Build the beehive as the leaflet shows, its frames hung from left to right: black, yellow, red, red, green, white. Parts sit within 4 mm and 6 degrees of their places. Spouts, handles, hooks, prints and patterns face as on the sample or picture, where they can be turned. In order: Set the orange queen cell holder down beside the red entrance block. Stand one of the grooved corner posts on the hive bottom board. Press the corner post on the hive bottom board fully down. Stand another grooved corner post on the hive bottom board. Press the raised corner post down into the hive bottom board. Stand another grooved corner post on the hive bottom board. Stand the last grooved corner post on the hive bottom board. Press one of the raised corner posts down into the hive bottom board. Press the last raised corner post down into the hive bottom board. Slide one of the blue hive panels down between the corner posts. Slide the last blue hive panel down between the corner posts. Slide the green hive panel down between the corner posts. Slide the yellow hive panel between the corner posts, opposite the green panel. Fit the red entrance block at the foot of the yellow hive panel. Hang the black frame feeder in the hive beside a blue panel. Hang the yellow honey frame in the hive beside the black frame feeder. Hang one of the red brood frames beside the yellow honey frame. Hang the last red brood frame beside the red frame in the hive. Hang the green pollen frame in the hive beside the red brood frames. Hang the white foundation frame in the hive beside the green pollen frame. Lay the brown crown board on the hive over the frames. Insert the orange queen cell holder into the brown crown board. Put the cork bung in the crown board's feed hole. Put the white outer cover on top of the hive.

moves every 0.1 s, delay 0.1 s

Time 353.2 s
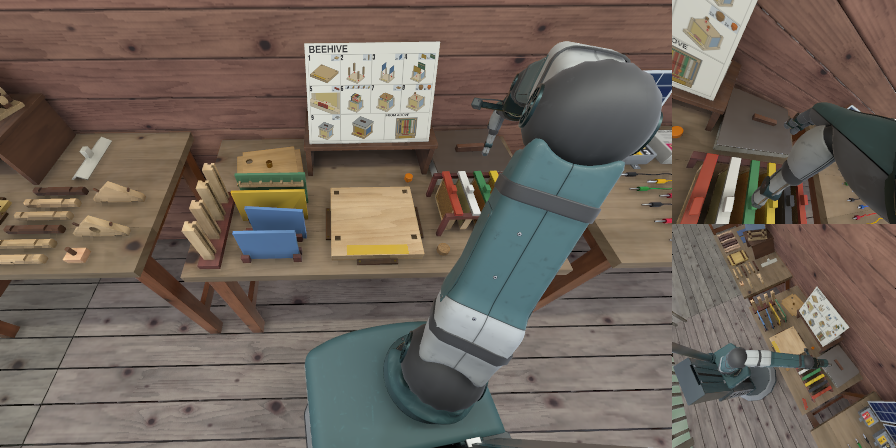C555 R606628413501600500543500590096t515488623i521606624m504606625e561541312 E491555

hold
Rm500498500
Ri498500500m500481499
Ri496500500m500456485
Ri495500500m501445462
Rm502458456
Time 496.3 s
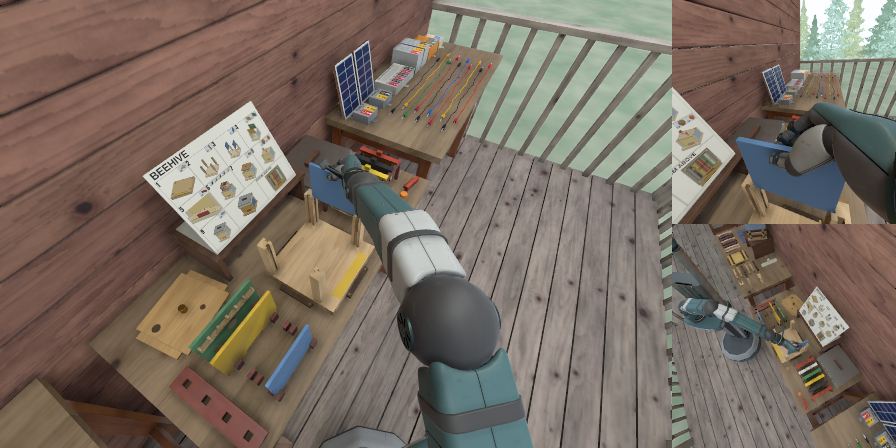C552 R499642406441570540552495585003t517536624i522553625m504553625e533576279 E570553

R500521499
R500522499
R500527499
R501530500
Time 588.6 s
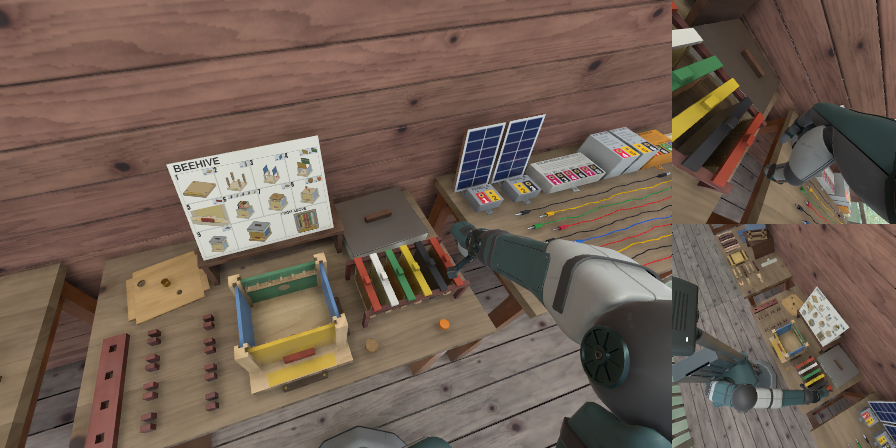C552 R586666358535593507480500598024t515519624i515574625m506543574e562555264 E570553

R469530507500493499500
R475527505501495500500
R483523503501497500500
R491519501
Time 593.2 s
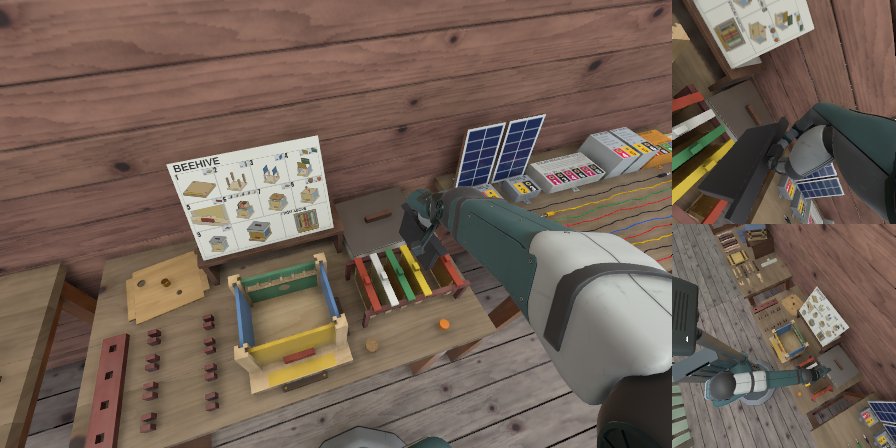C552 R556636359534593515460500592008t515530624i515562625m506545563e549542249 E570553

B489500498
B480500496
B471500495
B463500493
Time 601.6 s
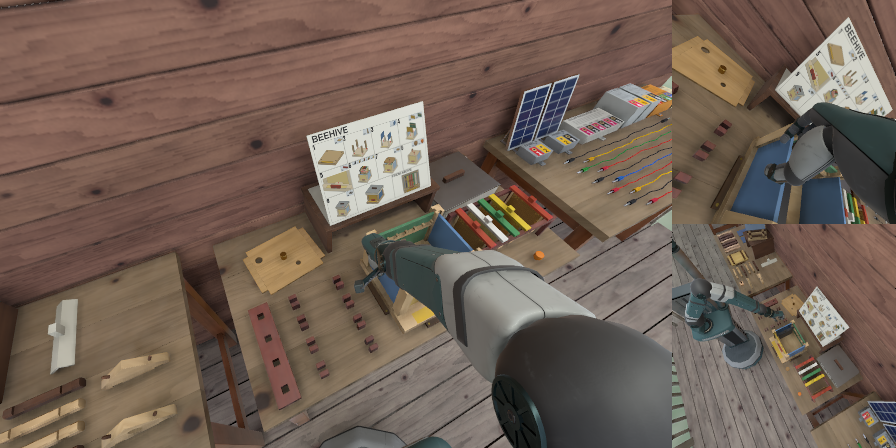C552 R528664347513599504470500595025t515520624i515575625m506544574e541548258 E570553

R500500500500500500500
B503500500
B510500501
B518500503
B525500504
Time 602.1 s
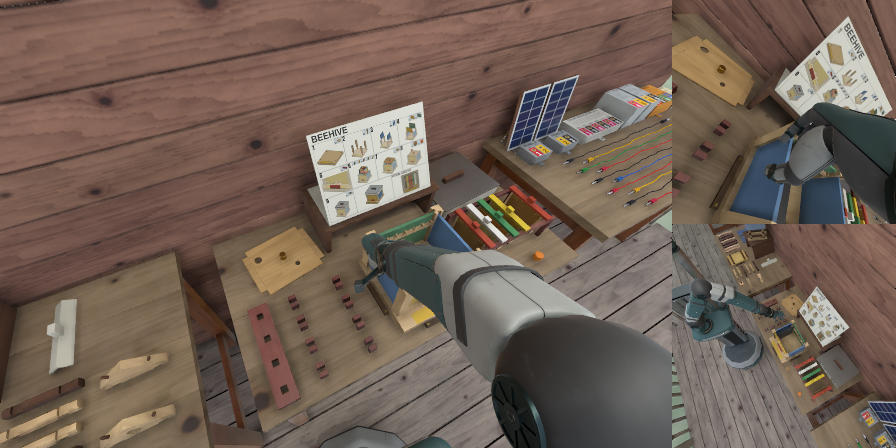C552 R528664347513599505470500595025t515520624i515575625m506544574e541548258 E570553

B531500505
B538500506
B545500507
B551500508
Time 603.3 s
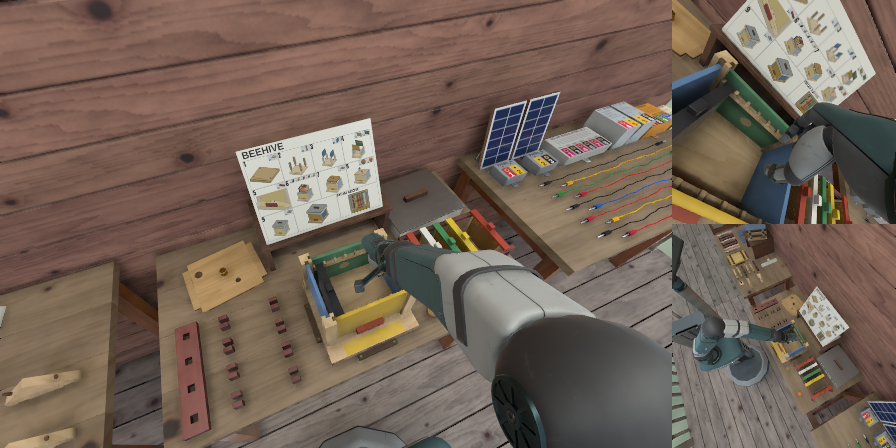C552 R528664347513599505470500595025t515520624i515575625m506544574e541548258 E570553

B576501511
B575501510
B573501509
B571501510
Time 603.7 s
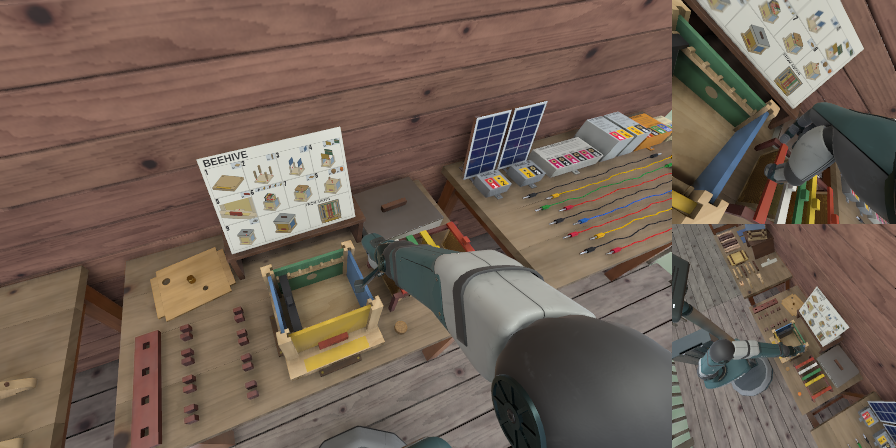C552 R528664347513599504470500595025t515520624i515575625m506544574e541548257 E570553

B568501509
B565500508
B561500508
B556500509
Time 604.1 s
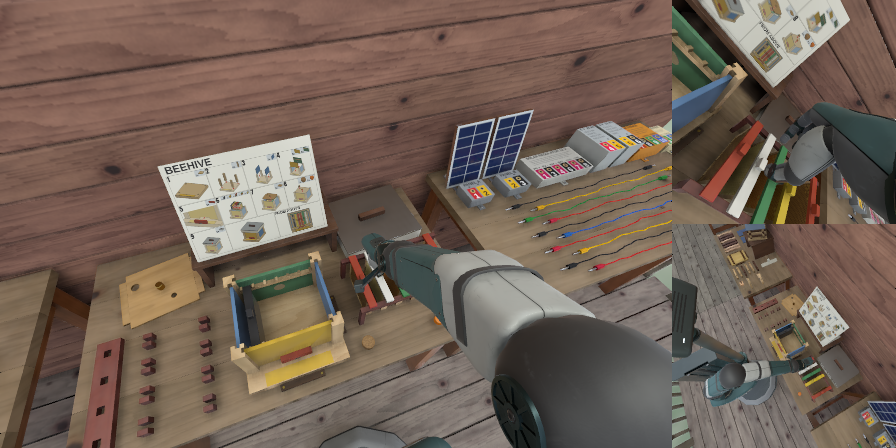C552 R528664347513599504470500595025t515520624i515575625m506544574e541548257 E570553

B550500509
R499500499 B545500507
B539500507
B532500505
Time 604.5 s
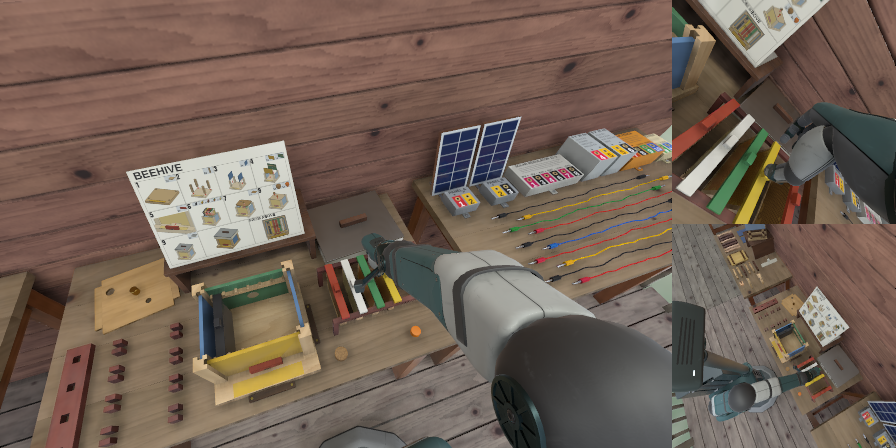C552 R528664347513599504470500595025t515520624i515575625m506544574e541548257 E570553

B525500504
B518500503
B511500502
hold
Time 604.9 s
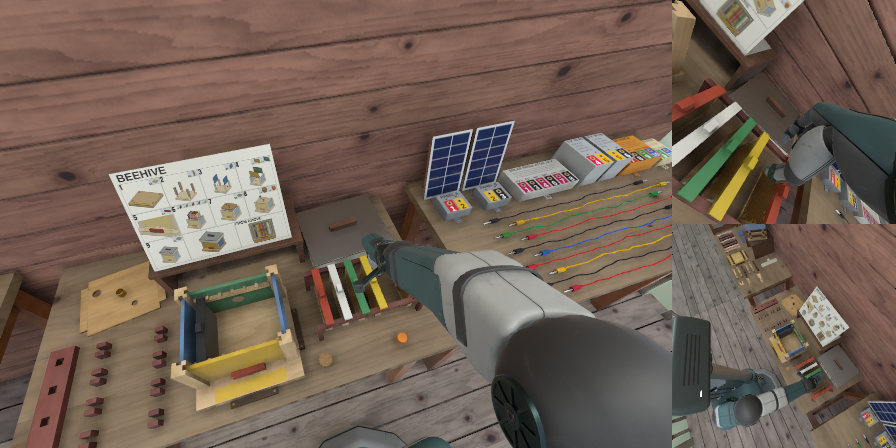C552 R528664347513599504470500595025t515520624i515575625m506544574e540548257 E570553

hold
hold
hold
hold
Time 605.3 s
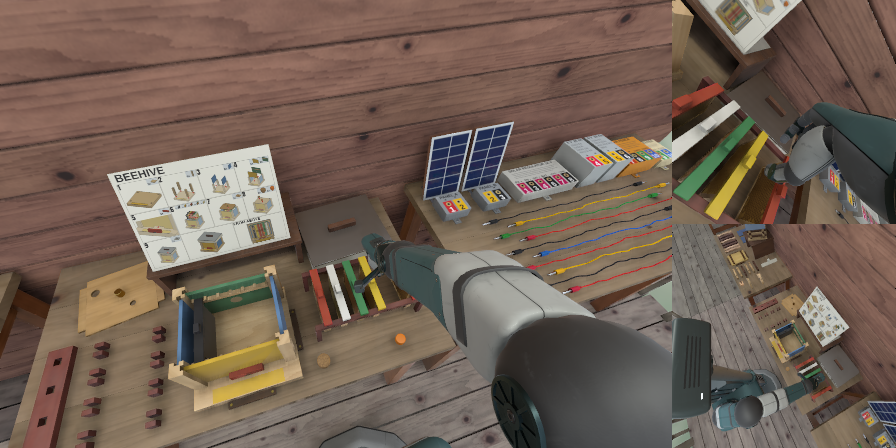C552 R528664347513599504470500595025t515520624i515575625m506544574e541548258 E570553

hold
hold
R500508500
R501517500
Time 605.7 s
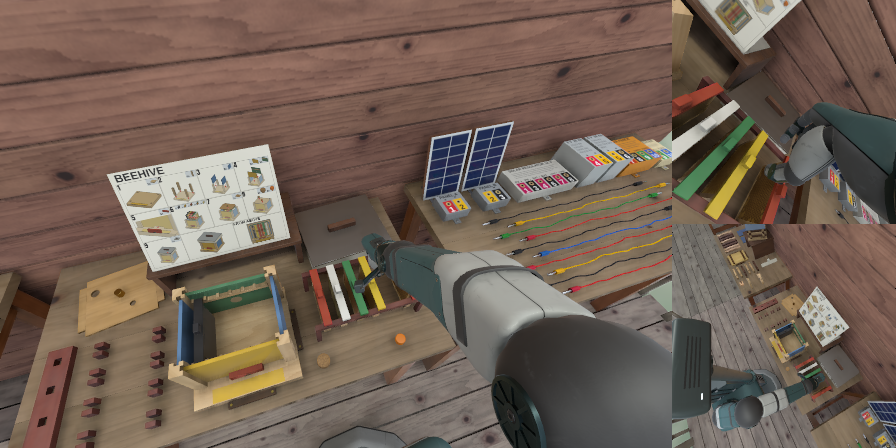C552 R528664347513599504470500595025t515520624i515575625m506544574e541548258 E570553

R501527500
R501532500
R501531500
R501526500
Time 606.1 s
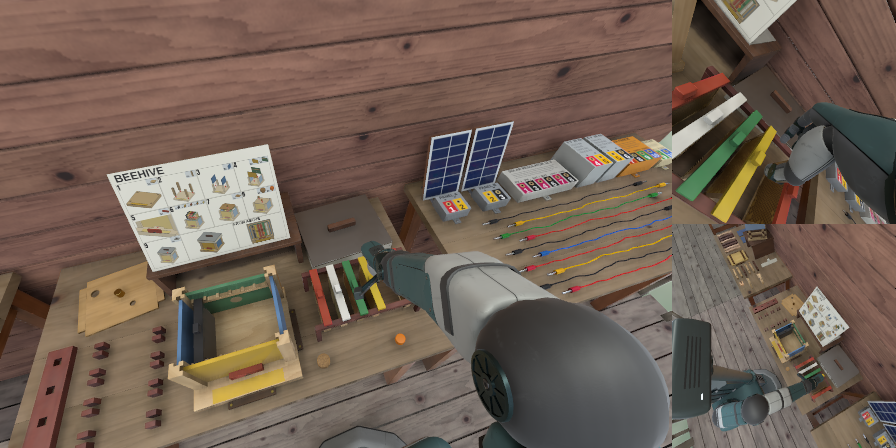C552 R528674347513599504470500595025t515520624i515575625m506544574e540553263 E570553

R500519500
R500515499
R500508499
R500503499
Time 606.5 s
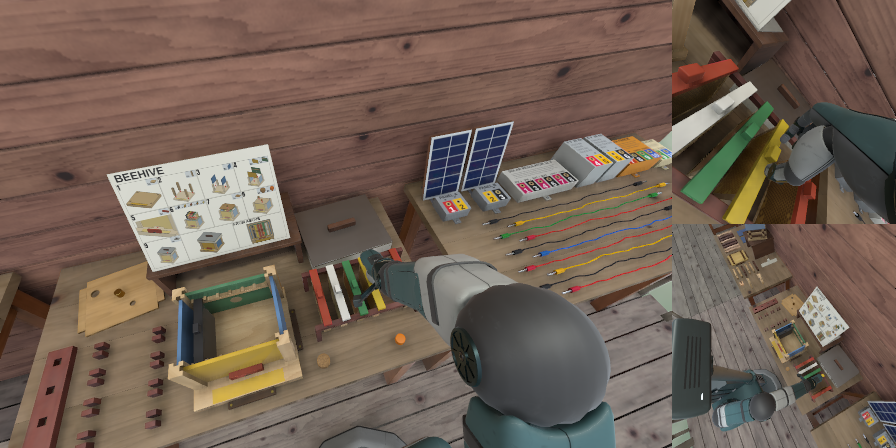C552 R528683347513599504470500595025t515520624i515575625m506544574e540558268 E570553

hold
hold
Rt500505500i500495500
hold
Ri500495500
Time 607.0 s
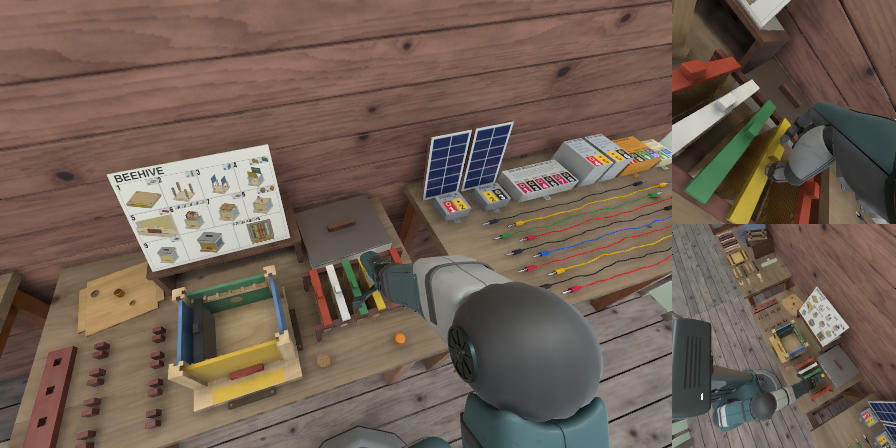C552 R528684347513599504470500595021t515522624i515573625m506544574e539559268 E570553

Rt500503500i500495500
Rt500503500i500495500
Rt500503500i500495500
Rt500504500i500495500
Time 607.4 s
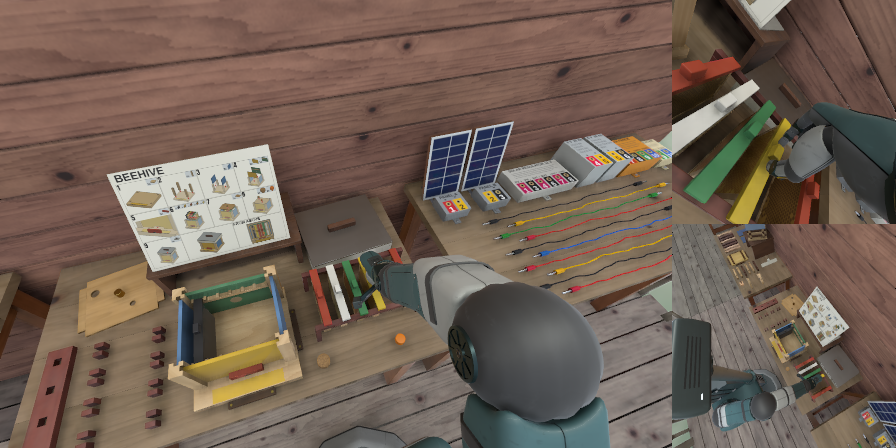C552 R528684347513599504470500595014t515526624i515567625m506544574e539559268 E570553

Rt500504500i500495500
Rt500504500i500495500
Rt500499500i500498500
Rt500505499i501493498m500500499
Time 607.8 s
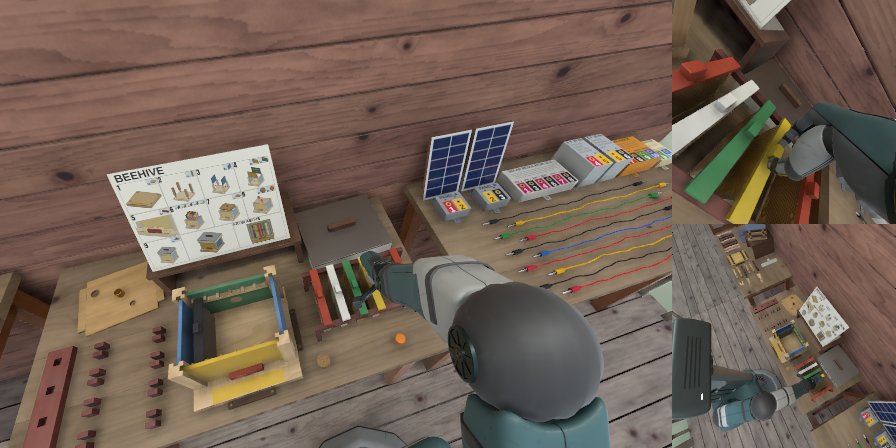C552 R528684347513599505470500595010t515529624i515563626m506544574e539559268 E570553

Rt501512497i502488496m500500497
Rt501516495i502485494
Ri502486495m500500497
Rt501517495i502485495m500500497
Rm500500497
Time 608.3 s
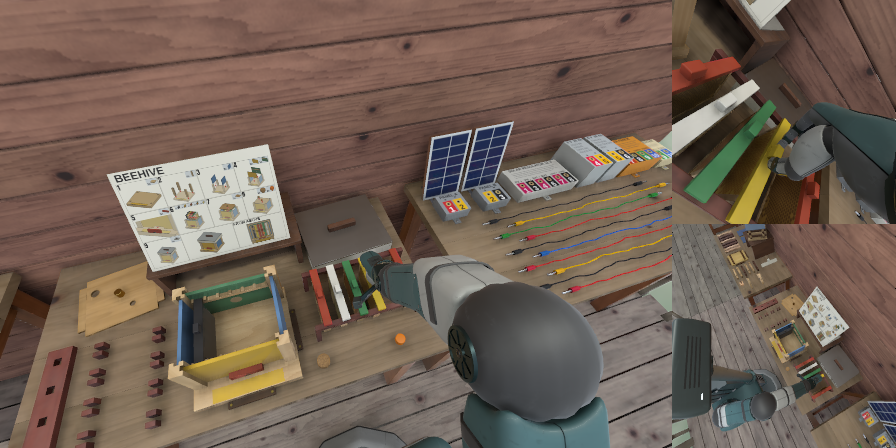C552 R528684347513599504470500595008t515529624i515561625m506544571e539559268 E570553

Rm500500497
hold
Rt502516496m500500497
R500495500
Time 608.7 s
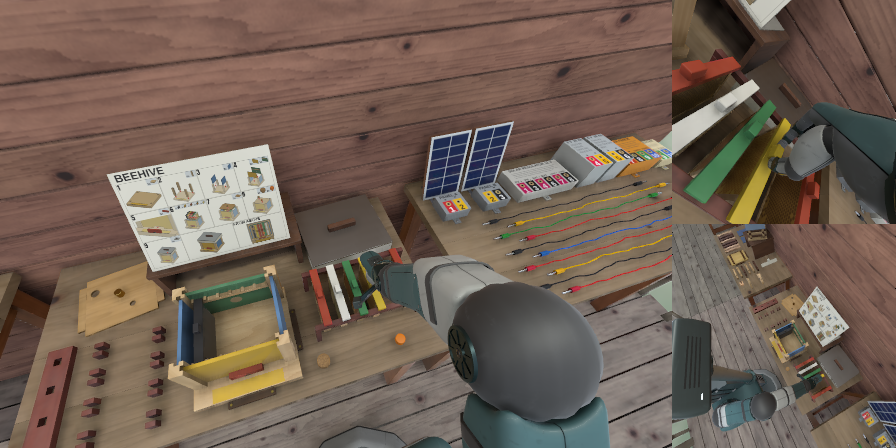C552 R528684347513599505470500595008t515530624i515561625m507544568e539559268 E570553

R500487500
R500477500m500500497
R501468499
R501459500
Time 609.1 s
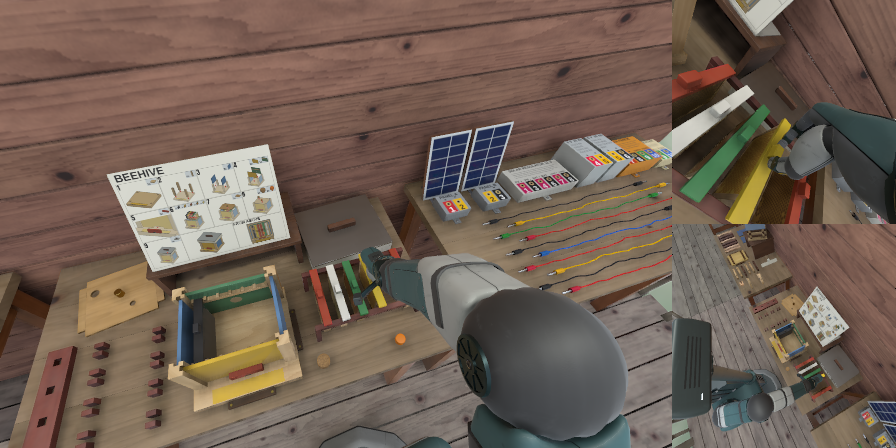C552 R528678347513599505470500595008t515530624i515561625m507544565e540556266 E570553

R500452501
R500449502
R500448502
R501449503
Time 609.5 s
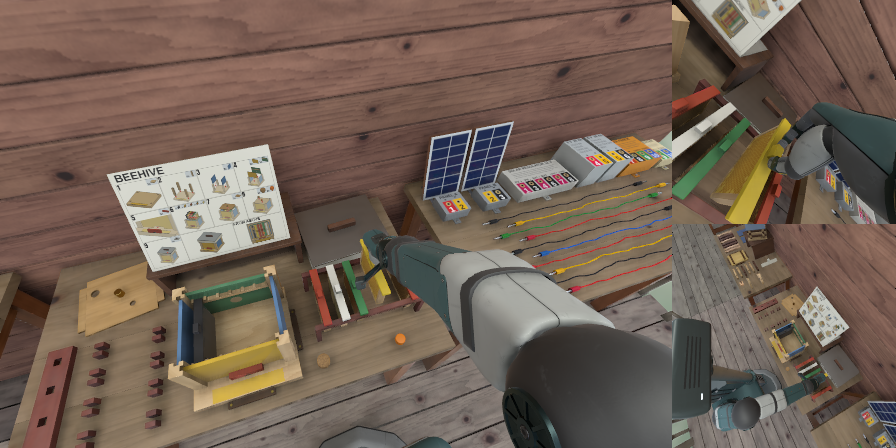C552 R528658347513599505470499595008t515530624i515561625m507544563e541547256 E570553

R501450503
R501458503
R500469503
R500482501
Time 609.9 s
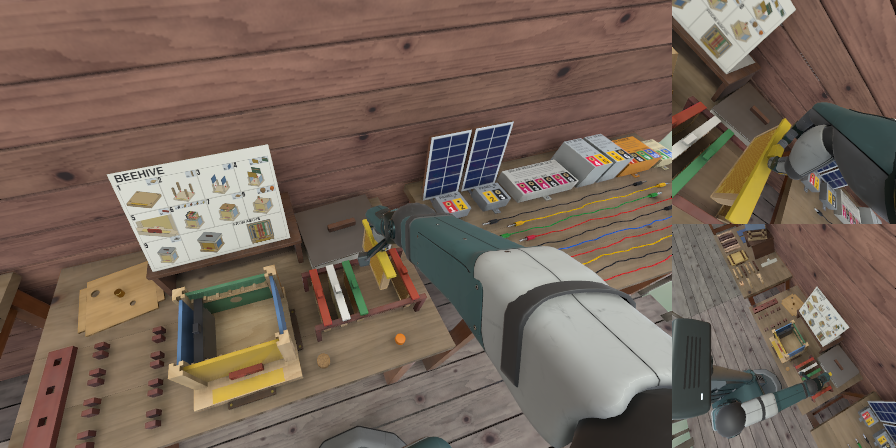C552 R528639348513599505470500595008t515530624i515561625m507544563e542540246 E570553

hold
hold
R500500500
hold
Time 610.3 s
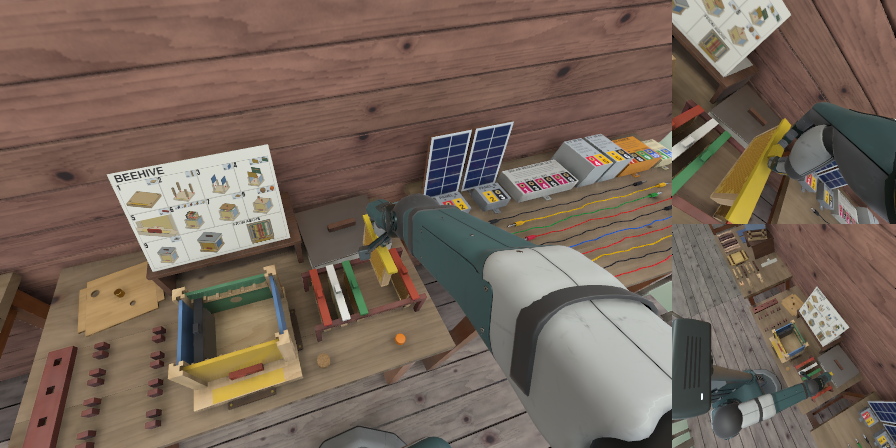C552 R528636349513599504470500595008t515530624i515561625m507544563e543539244 E570553

B498500500
B491500500
B481500500
R499499499500501500500 B471500500
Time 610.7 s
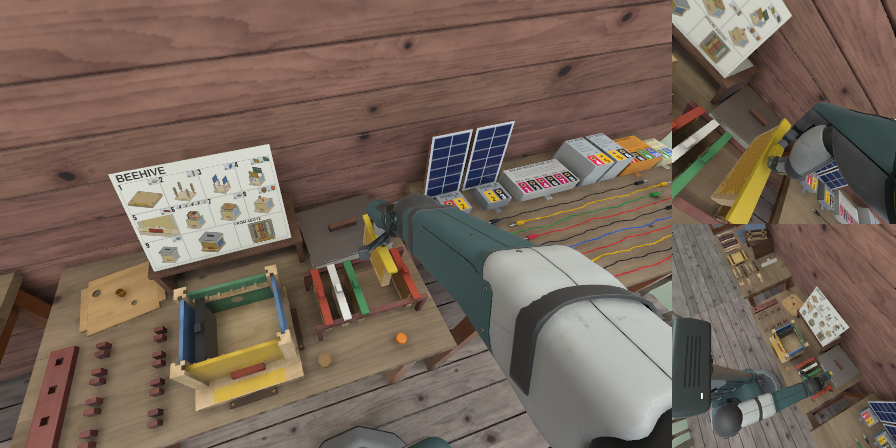C552 R528636349513599504470500595008t515530624i515561625m507544563e543539244 E570553

B462500500
R500499500500500500500 B454500499
B446500499
B440500499
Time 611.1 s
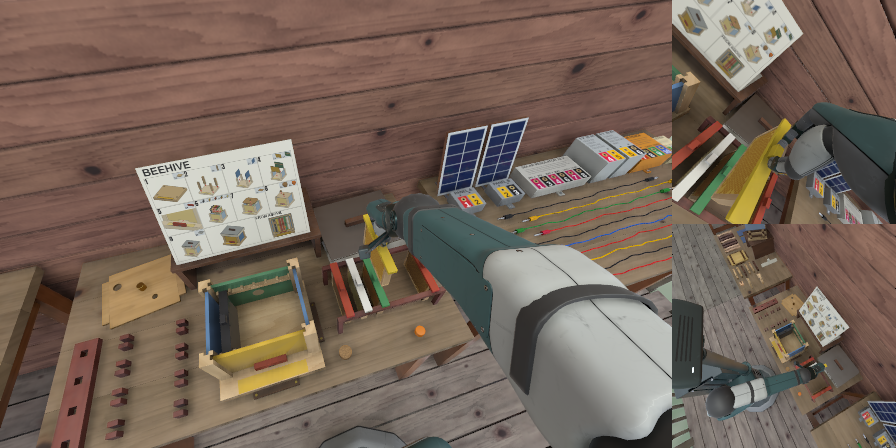C552 R528636349513599504471500596008t515530624i515561625m507544563e545539245 E570553

B434500500
B431500499
B429500499
B428500499
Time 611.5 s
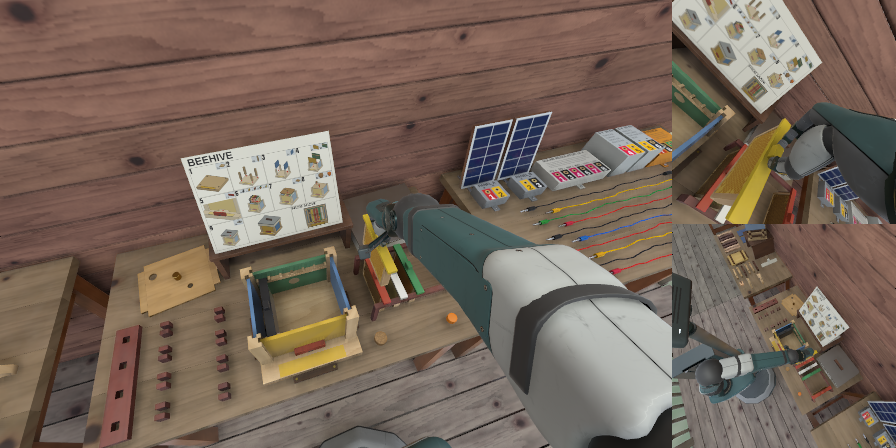C552 R528636349513599504471500596008t515530624i515561625m507544563e546539246 E570553

B429500500
B431500500
B435500500
B440500500
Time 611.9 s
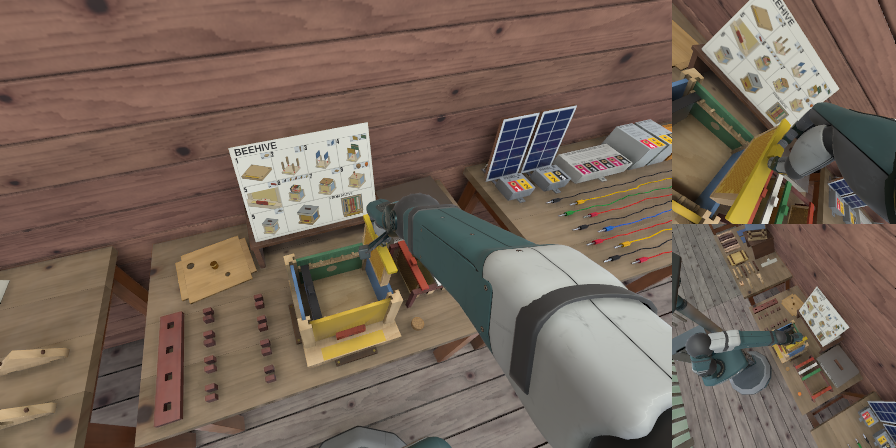C552 R529636349513599504471500596008t515530624i515561625m507544563e546539245 E570553

B446500499
B454500499
B462500500
B471500500
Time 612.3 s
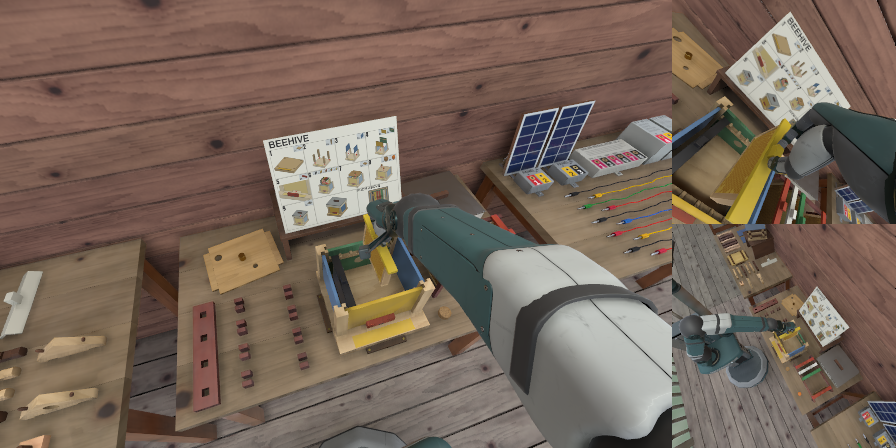C552 R529636349513599504471500596008t515530624i515561625m507544563e545539245 E570553

B481500500
B491500500
hold
R501500500
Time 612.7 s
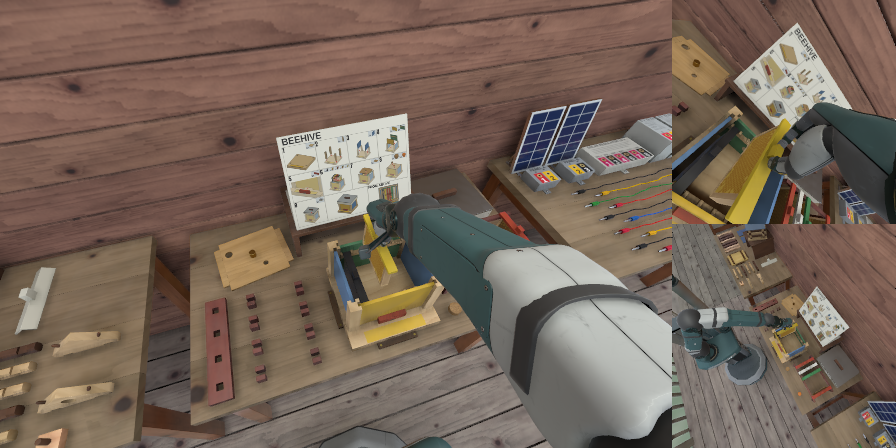C552 R529636349513599504471500596008t515530624i515561625m507544563e543539244 E570553

hold
hold
R494507499t501516495m500501499
R489518498500499501500
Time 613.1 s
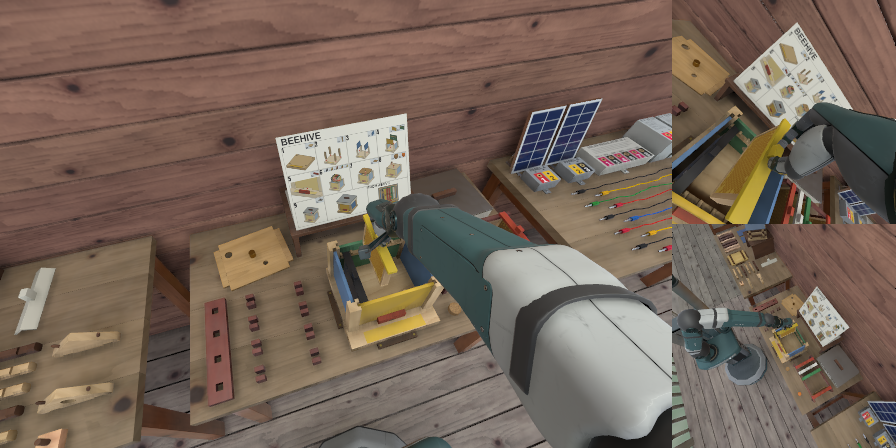C552 R528636349513599504471500596008t515530624i515561625m507544563e543539244 E570553

R489533499
R493544499500499500500
R497549500
R498548500
